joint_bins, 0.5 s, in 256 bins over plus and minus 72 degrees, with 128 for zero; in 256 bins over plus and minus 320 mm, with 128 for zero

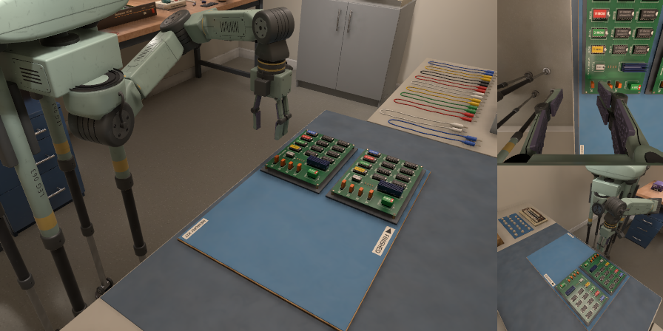R joints -94 107 68 115 64 101 -107, 561 212 120, 0 0 -100, 99 -17 0, 59. Torso joints 592. Base. Camera 877 -584 585, -35 75 -56, 90 43 1

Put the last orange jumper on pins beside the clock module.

120 129 120 129 123 133 132 254 128 128 128 128
